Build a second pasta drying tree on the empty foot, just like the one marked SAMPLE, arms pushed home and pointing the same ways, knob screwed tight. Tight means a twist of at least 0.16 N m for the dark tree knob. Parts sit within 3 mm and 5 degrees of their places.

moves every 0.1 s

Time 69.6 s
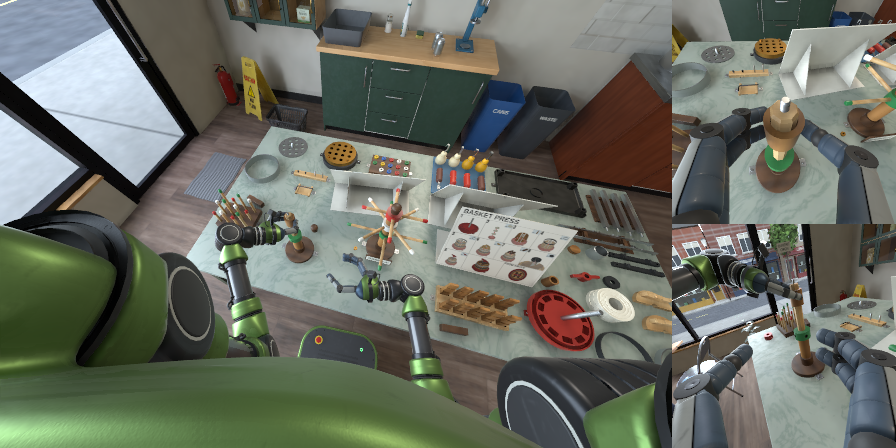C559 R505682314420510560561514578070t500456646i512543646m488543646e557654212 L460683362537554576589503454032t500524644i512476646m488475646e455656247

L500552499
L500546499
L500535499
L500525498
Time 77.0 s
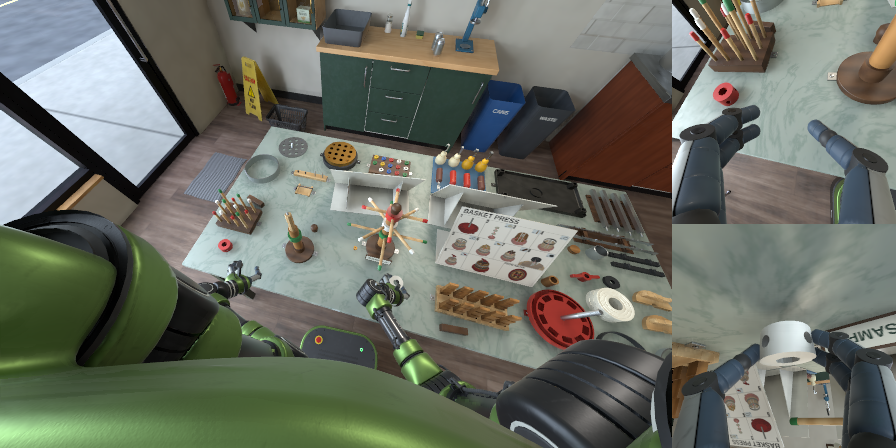C559 R564740317538575554422494562050t500469644i512536646m488535647e561656227 L412720330492566575595527486052t500535645i512466647m488466646e469654247

R440502520501504515500
R439496521500505520500
R441485522498506524500
R444472525498504527500
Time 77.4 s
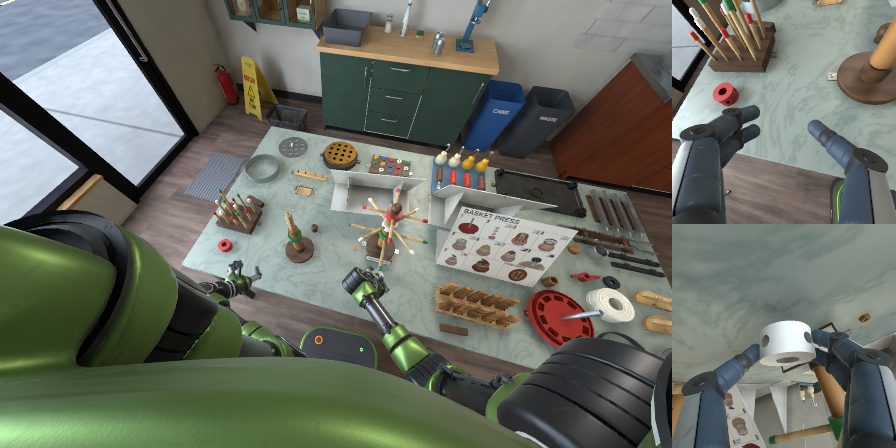C559 R544738324523582552429477567050t500469644i512536646m488535647e558657235 L413721329493566575595526486052t500535645i512466647m488466646e470654246

R447461529498501528500
R449452532500496527500
R451447534501490524500
R452445533503484519500
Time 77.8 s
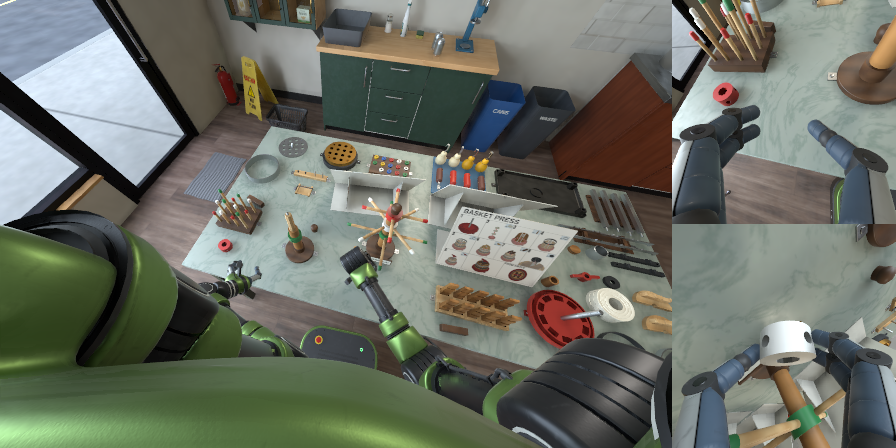C559 R526723335495585552435457563050t500469644i512536646m488535647e556657239 L413721330493566575595526486052t500535645i512466647m488466646e470654246

R451444532504479515500
R451444530506475511500
R450443529508471508500
R451443529511467506500
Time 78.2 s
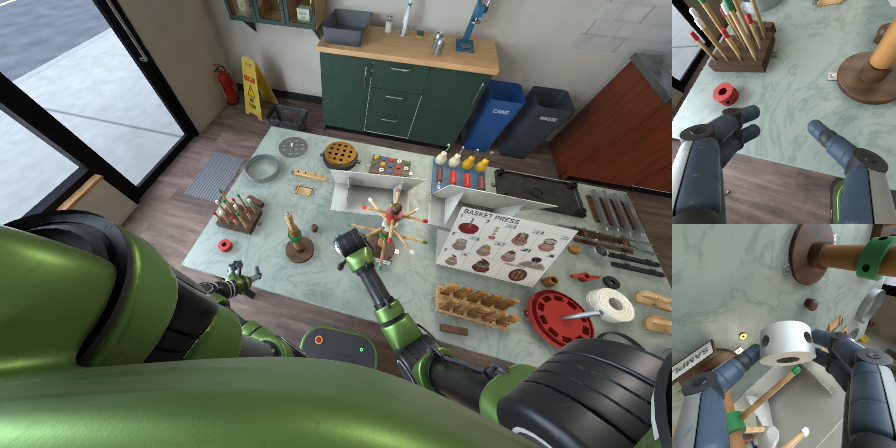C559 R509704346469579553426445539050t500469644i512536646m488535647e553656245 L413721330493566575595526486052t500535645i512466647m488466646e470654246

R452441529514464504500
R456442529517461502500
R460442529519459500500
R464445529521457499500
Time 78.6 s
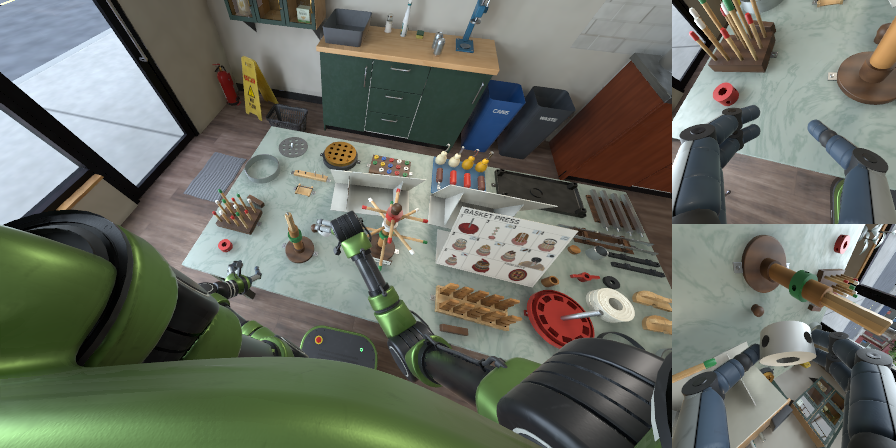C559 R494684356445569547420441492050t500469644i512536646m488535647e549655253 L413721329493566575595526486052t500535645i512466647m488466646e470654246

R468447528521456498500
R470451525521456496500
R470454521522457493500
R466459515523459490500
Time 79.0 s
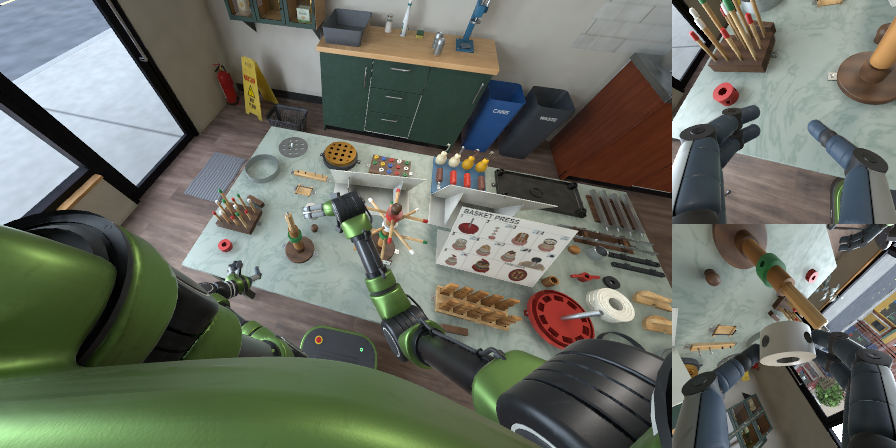C559 R482668365428563529434453441050t500469644i512536646m488535647e545652262 L412721329493566575595526486052t500535645i512466647m488466646e470654246

R461464507524461487500
R456469499525464484500
R454476491525468483500
R458487488522474484500
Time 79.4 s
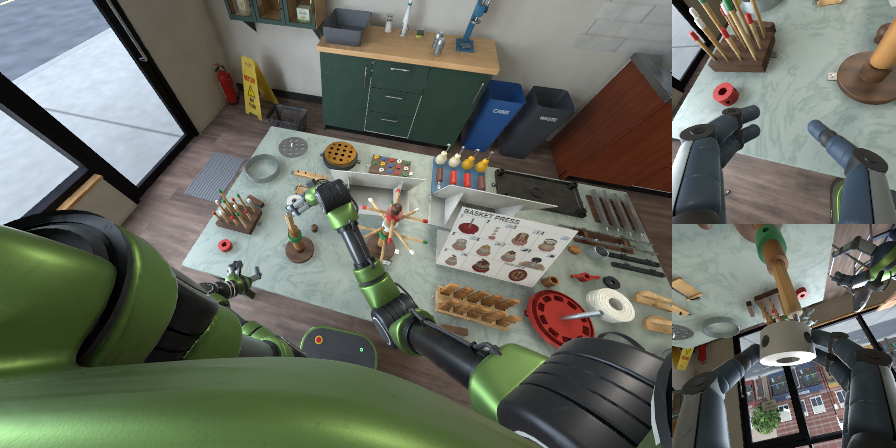C559 R468658365431570518460485409050t500469644i512536646m488535647e540649268 L413721329493566575595526486052t500535645i512466647m488466646e470654246

R468499487517482488500
R480508490511489492500
R491514494
R498513497
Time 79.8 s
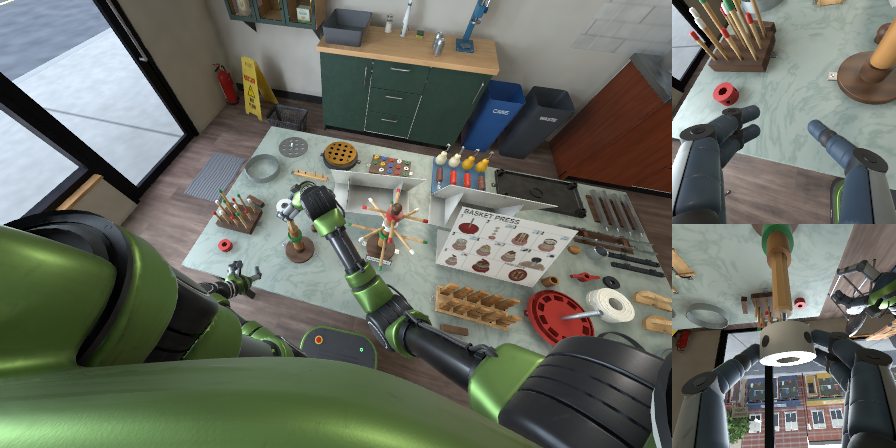C559 R461661362436575518472500404050t500469644i512536646m488535647e537648268 L413721329493566575595526486052t500535645i512466647m488466646e470654246

Rt500527491m500470491
R501503499
hold
hold
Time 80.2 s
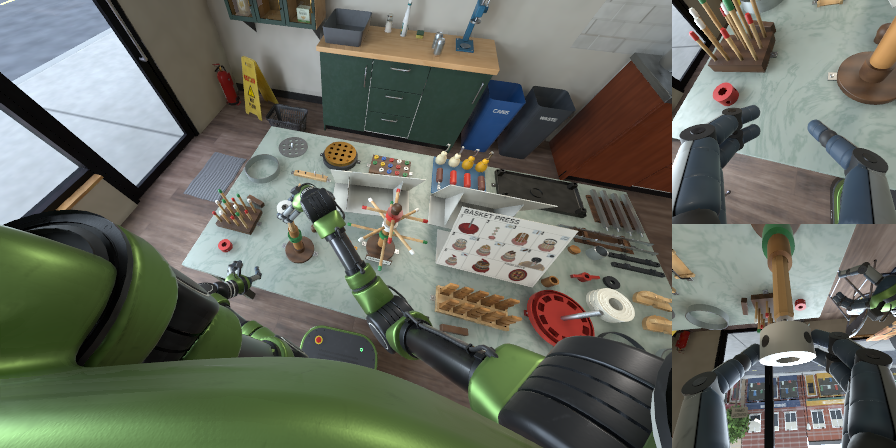C559 R461663362436574518472500404050t500469644i512536646m488535647e537649267 L413721329493566575595526486052t500535645i512466647m488466646e470654246

hold
R501499498
hold
R501498498
R502498498
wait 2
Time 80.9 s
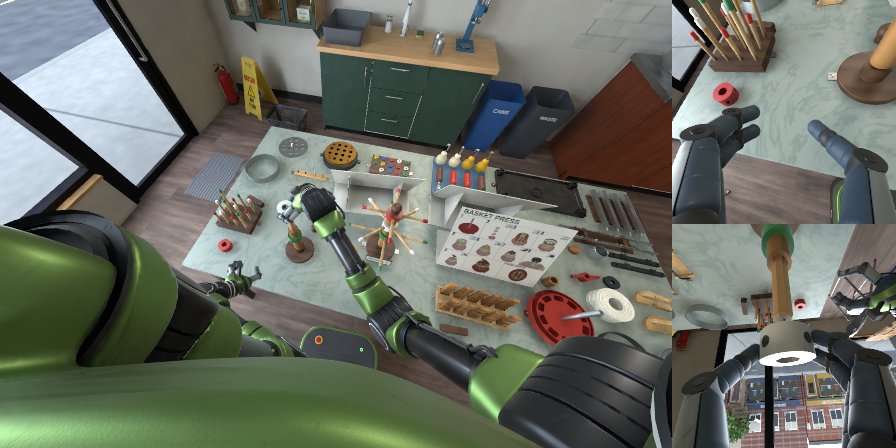C559 R461662362436574518472500404050t500469644i512536646m488535647e537649267 L413721329493566575595526486052t500535645i512466647m488466646e470654246

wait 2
R501501499500498500500
R501503499499497499500
R501505500498496499500
R502506500498496499500
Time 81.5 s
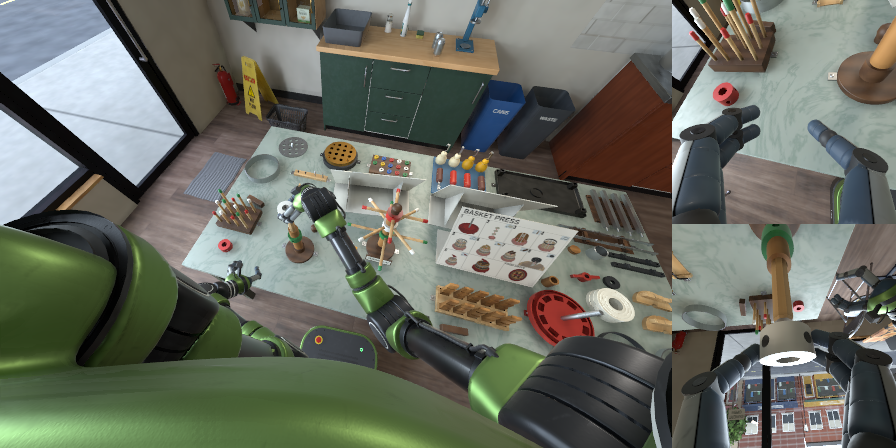C559 R461663362436575516475499403050t500469644i512536646m488535647e537648267 L413721329493566575595526486052t500535645i512466647m488466646e470654246

R501507499
R501506499
R501506498500500499500
R501505498
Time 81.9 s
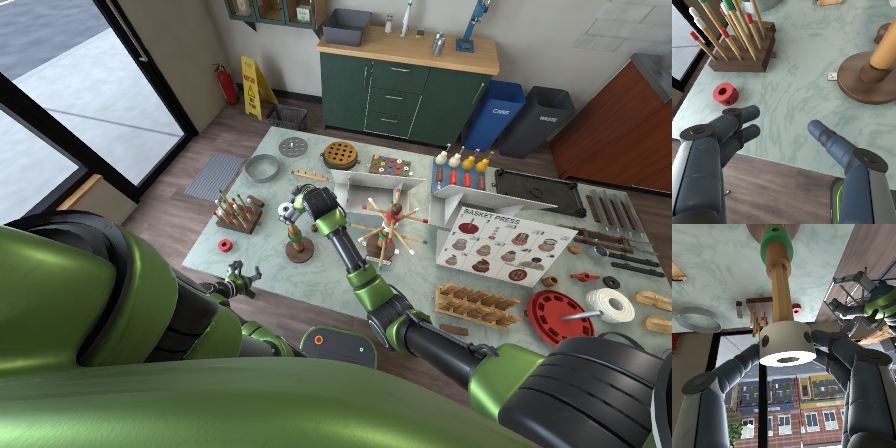C559 R461666362436576513477498403050t500469644i512536646m488535647e537648268 L413721329493566575595526486052t500535645i512466647m488466646e470654246

R501505498
R501505499
R501505499
R501505499
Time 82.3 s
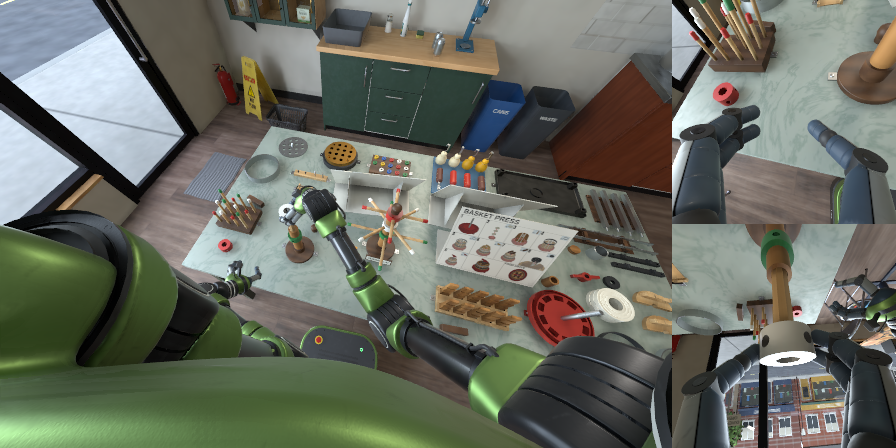C559 R461668362437576514477498403050t500469644i512536646m488535647e537649267 L413721329493566575595526486052t500535645i512466647m488466646e470654246

R501505498
R501504498
hold
R501501499
